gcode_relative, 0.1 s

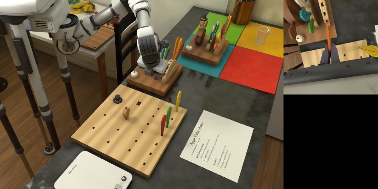R 674 -185 140, 15 37 -91, 92 -39 0, 5. Base. Camera 691 -1056 844, -6 73 -68, 99 10 2

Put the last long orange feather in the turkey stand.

G91 G1 X0.1 Y1.1 Z-1.0 A0.0 B0.0 C0.0 S0.0
